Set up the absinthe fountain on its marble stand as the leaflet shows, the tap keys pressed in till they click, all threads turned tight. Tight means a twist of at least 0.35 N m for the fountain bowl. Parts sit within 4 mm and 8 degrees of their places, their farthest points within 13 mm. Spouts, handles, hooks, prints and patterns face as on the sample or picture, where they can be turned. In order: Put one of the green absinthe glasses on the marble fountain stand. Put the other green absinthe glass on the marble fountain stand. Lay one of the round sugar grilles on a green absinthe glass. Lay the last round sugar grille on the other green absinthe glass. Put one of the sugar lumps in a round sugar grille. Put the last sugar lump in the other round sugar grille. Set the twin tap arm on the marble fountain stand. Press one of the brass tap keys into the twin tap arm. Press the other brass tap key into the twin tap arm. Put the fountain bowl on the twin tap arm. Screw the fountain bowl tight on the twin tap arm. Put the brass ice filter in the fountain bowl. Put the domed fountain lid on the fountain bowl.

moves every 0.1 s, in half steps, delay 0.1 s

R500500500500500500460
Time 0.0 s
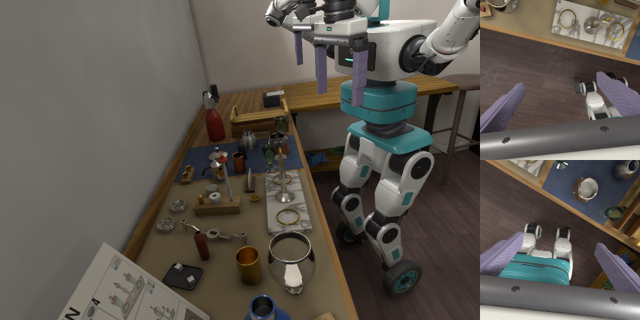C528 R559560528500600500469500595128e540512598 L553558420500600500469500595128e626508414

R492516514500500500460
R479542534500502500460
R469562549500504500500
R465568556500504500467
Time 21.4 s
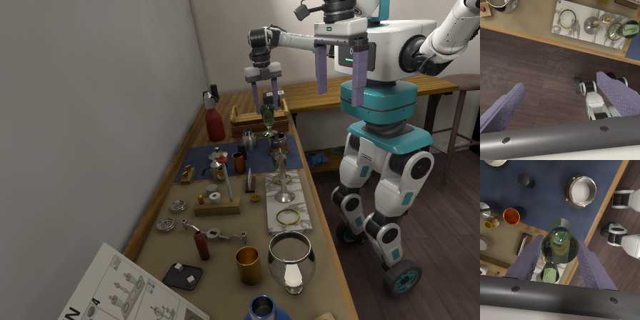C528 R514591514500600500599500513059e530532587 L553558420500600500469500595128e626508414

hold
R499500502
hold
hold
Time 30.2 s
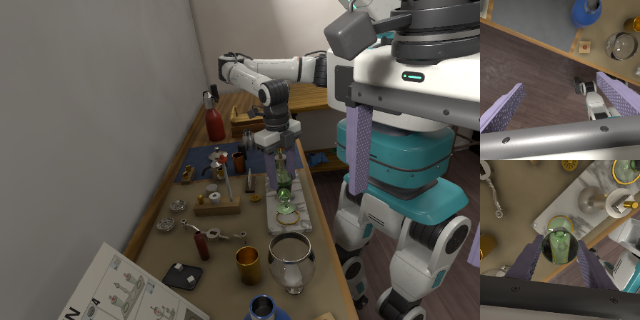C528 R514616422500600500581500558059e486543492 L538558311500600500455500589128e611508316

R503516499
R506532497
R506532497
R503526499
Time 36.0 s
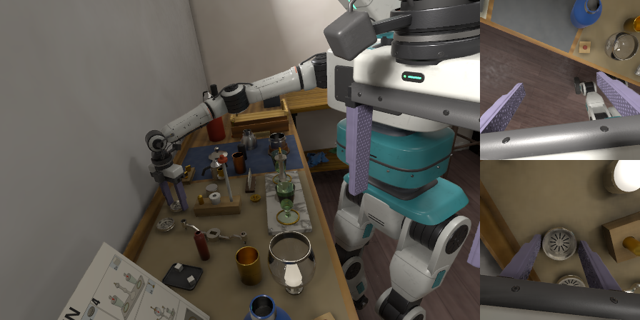C528 R418650458500600500582500442067e486567486 L538558311500600500455500589128e611508316

hold
R500500500500500500497
hold
R500500500500500500497
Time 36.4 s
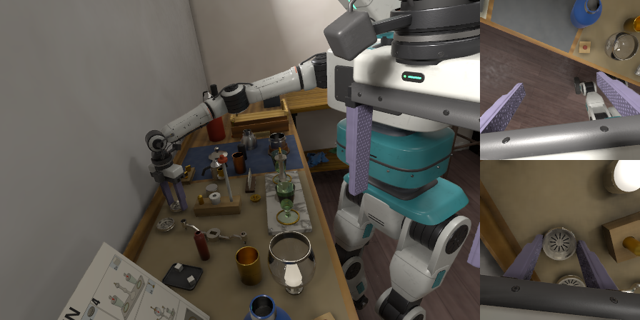C528 R418650458500600500582500442061e486567486 L538558311500600500455500589128e611508316

hold
R500500500500500500497
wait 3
R500466500500494500500
R503430499500488500500
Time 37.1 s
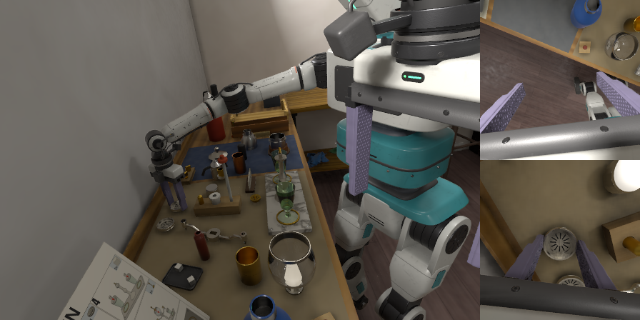C528 R418650458500600500582500442059e486567486 L538558311500600500455500589128e611508316

R511410492500484500500e498446533
R525408484500480500500e500444538
R548424467500476500500e504454543
R567446452500474500500e505462537
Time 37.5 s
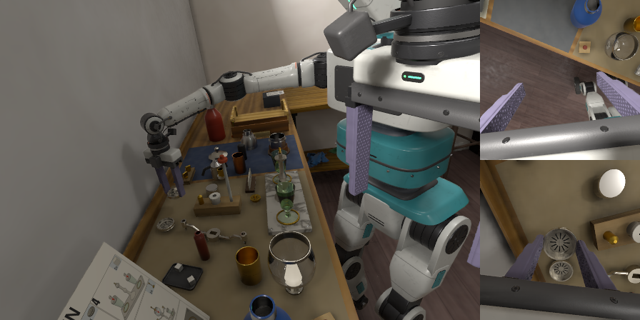C528 R421633456500600500588500453059e486556494 L538558311500600500455500589128e611508316

R579466443501474498500e506476526
R582478440499476497500e503486515
R585482439499476497500
R588482443499474497500
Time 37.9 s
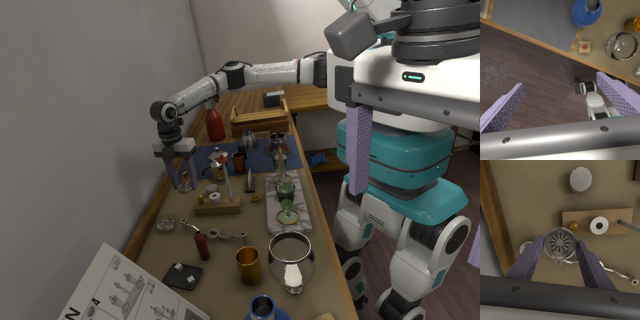C528 R437624444499600500596501471059e487550500 L538558311500600500455500589128e611508316

R590482446498474499500
R594482453500474500500
R596482461501474498500
R598480466499474497500
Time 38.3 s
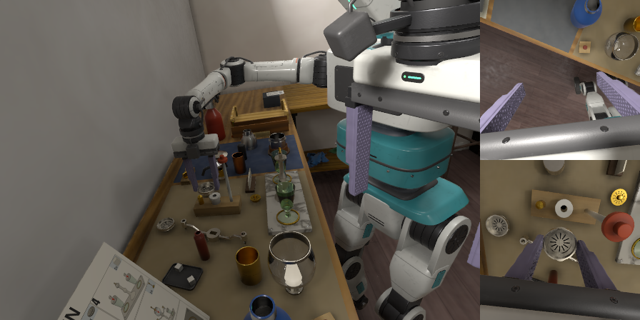C528 R455620434499600500599501488059e487547502 L538558311500600500455500589128e611508316

R599482472499476497500
R600482479499476497500e501484494
R603482485499474497500e502480492
R605482491501474498500
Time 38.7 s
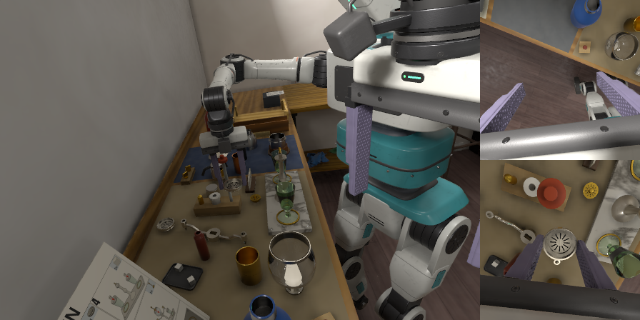C528 R479615426499600500599501510059e488544501 L538558311500600500455500589128e611508316

R604482493501476498500
R601482493499476497500
R594482494499478497500
R581486494501482498500
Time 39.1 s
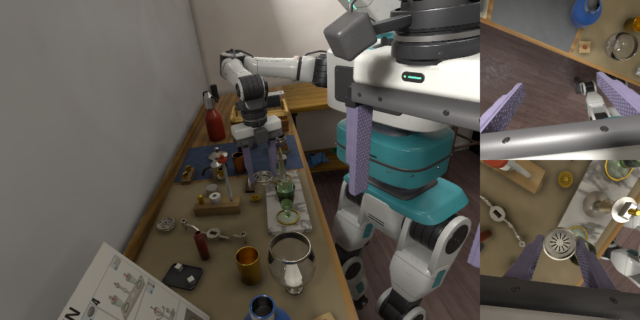C528 R503611425499600500596501529059e488541498 L538558311500600500455500589128e611508316

R548492496501488498500
R514498499
hold
hold
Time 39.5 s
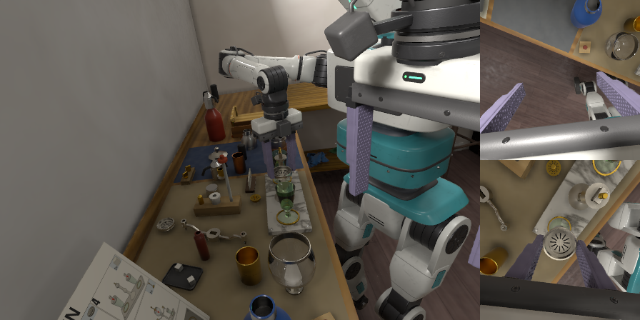C528 R514609424500600500592500538059e487539494 L538559311500600500455500589128e611508316

R503518490
R507534483500502500500
R505538487
R502534492
